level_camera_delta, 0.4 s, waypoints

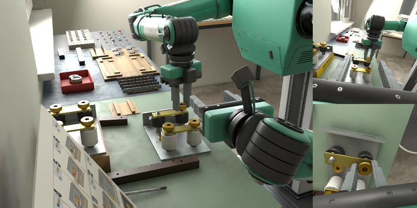R 59 421 903, 0 100 -1, 80 0 60, 28. L 96 273 604, -27 5 96, 96 -1 27, 58. Base. Camera 504, -1 42 91, 100 3 0

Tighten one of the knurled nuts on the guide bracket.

R500499500500486500512 L500500500 B500500500
